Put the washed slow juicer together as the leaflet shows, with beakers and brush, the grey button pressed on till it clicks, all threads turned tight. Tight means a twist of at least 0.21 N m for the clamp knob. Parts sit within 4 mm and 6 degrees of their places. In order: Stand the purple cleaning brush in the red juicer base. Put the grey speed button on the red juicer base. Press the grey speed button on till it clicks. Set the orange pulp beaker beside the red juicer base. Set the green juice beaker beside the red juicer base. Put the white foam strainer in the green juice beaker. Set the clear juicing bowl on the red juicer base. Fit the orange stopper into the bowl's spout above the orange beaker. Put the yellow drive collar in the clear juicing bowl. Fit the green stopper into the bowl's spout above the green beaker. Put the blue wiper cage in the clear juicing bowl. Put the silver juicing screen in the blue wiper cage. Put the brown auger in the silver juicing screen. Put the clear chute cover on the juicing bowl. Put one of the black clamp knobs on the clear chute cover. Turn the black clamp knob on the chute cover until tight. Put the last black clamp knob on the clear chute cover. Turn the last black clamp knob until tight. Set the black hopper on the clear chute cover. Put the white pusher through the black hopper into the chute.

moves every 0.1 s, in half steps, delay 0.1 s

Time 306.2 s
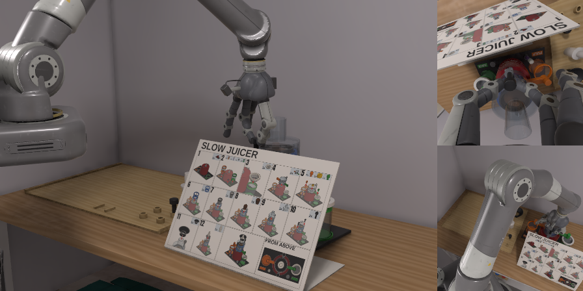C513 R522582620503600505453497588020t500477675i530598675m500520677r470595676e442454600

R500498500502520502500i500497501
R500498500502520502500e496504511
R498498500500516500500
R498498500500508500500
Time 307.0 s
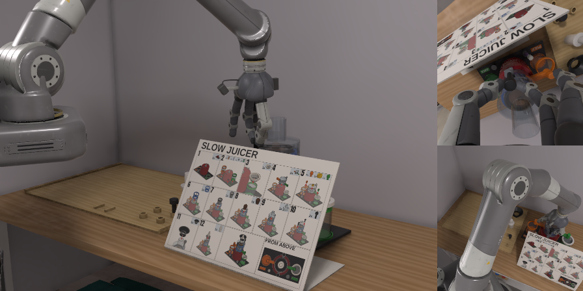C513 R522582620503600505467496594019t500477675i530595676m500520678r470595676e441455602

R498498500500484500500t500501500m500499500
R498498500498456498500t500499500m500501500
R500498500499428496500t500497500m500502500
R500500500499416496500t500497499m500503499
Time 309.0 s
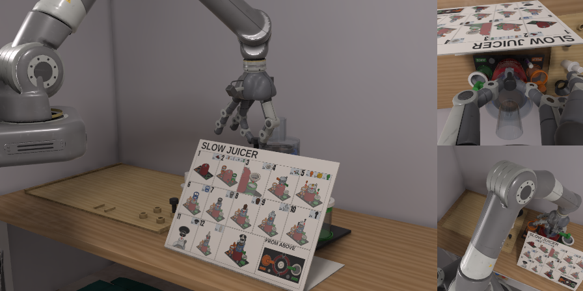C513 R522581620502600505442497581019t500477675i530611667m500520677r470612667e443454598

R500498500500522500500i500492505r500492505
Ri500493504m500457476r500492505
Ri500493504r500492505
Ri500493504r500492504
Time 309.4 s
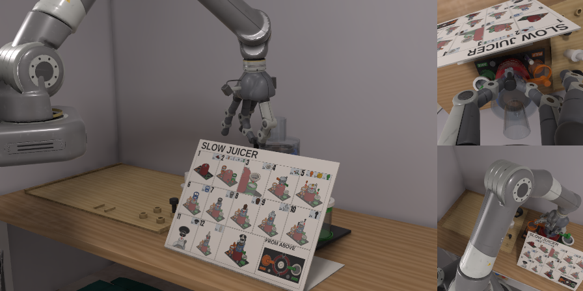C513 R522581620503600505447497585019t500477675i530602672m500520677r470602673e442454600

Rt500522491i500496502m500467484r500496502
R500498500500494500500t500508498i500501499m500488496r500502499
R498498500500486500500t500499500i500504498m500501500r500506497
R498500500498468498500t500498500m500502500
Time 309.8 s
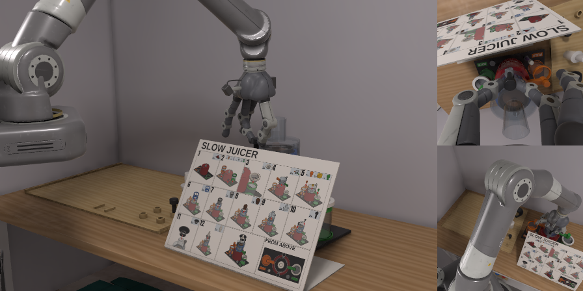C513 R522581620502600505443498582022t500476676i530601672m500521678r470602673e442454599

R500500500498452498500t500497500m500503500
R500500500498444498500t500497500
R500500500498446498500t500498499
R500500500500468498500t500499500i500506496m500502500r500506496e501498494
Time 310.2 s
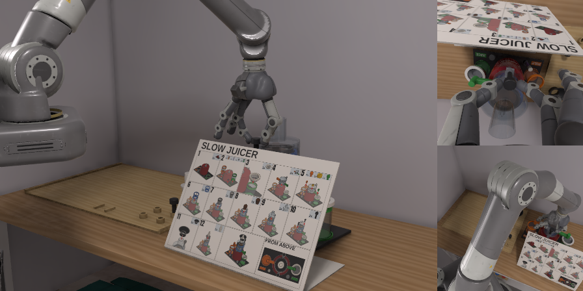C513 R522581620503600504416500554028t500473676i530604671m500524678r470604672e444453595

R500500500500490500500t500499500i500512492m500502500r500513491
Ri500513491m500502500r500515490
Ri500511493r500513490
Rt500503500i500511492m500496500r500510492
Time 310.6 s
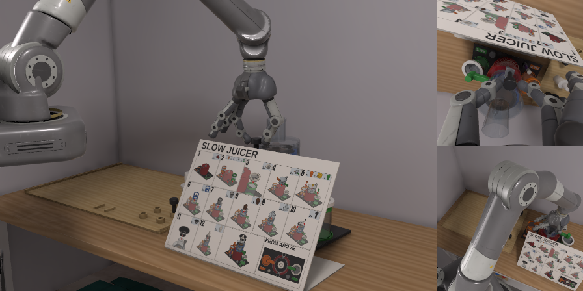C513 R522581620503600504413500550030t500472675i530617663m500526678r470619662e444453596

Rt500509500m500495500
R498498500500502500500t500504500m500495500
R498500500500504500500t500499500m500495500
R498500500500510500500t500505498i500499500m500490497r500499501
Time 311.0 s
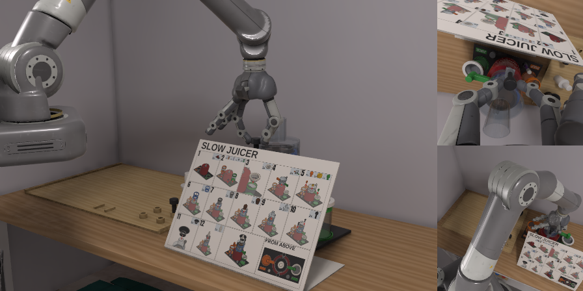C513 R522581620503600505414500551024t500475676i530624657m500522679r470625657e444453596

R498500500502522500500t500517494i500494505m500474489r500496504
R500500500502532502500t500528488i500493506m500461479r500492507
R500500498502538502500t500530486i500492506m500459476r500491507
R500500500502540502500t500530486i500492506m500458476r500492507
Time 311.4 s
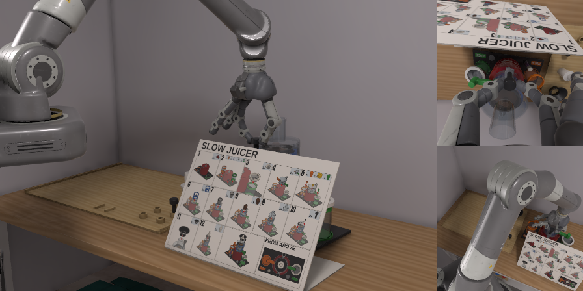C513 R522581620503600505427498569020t500477675i530617663m500520678r470618663e443454597

R498498500500540502500i500492506r500492506
R498498500500536502500i500492505r500492505
R500498500500522500500i500492505r500492505
Ri500492505r500493504
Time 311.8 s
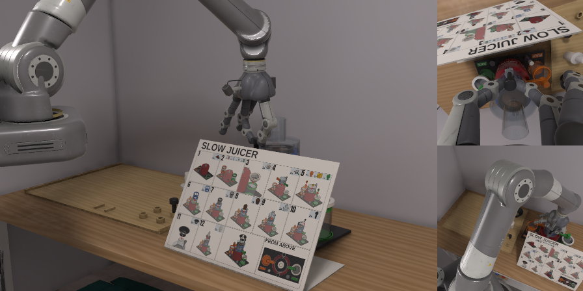C513 R522581620503600504447498585019t500477675i530607669m500520678r470608670e442454599

Ri500492505r500492505
Ri500492504r500493504
Rt500522491i500495502m500466484r500496502
R498498500500494500500t500508498i500502499m500488496r500502499
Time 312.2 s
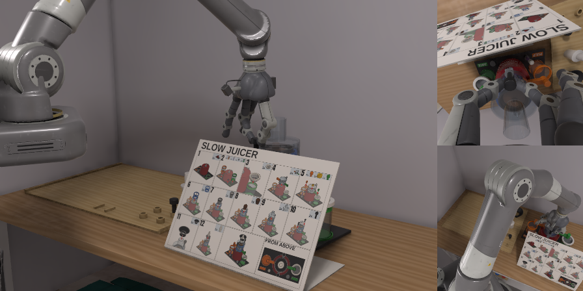C513 R522581620503600504447498585019t500477675i530598675m500520678r470600674e442454599

R498498500500486500500t500499500i500506497m500501500r500505497
R498500500500468498500t500498500m500502500e503498495
R500500500498452498500t500497500m500503500
R500500500498444498500t500497500m500503500
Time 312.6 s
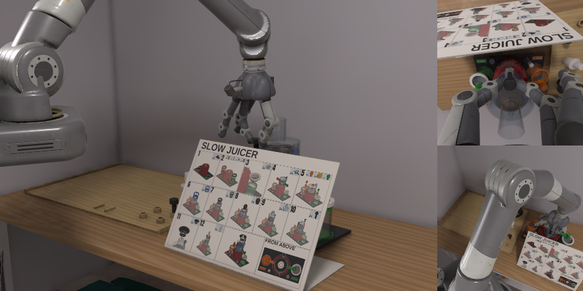C513 R522581620503600505429499570025t500474676i530604672m500523678r470605671e443454598

R500500500498446498500t500497499
R500500500498468498500i500503498m500503500r500503498
R500498500500490500500t500499500i500511493r500511493
Ri500515490r500514490
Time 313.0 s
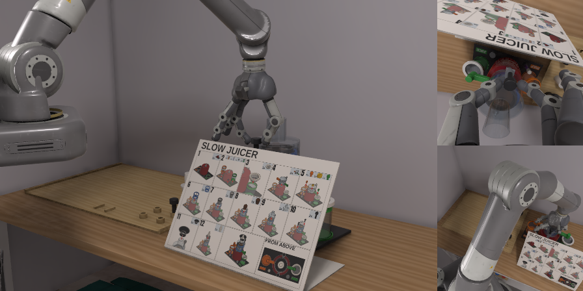C513 R522581620503600505413500550031t500472675i530607670m500526678r470609669e444453595

Ri500514490r500514490
Rt500502501i500512491m500495500r500511491
R500502500t500510501m500494500
R500502500500502500500r500503497
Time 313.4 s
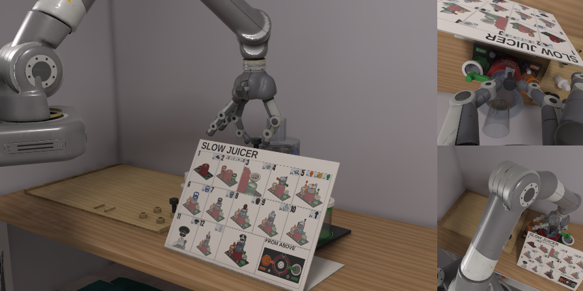C513 R522581620503600505413500550026t500473676i530623658m500523678r470624658e444453595

R500502500500504500500t500502500m500494500
R498502502500508500500t500505498i500499500m500490497r500499500
R498502502500522500500t500515493i500496503m500474489r500494505
R500502500502532502500t500526488i500493506m500463480r500493506
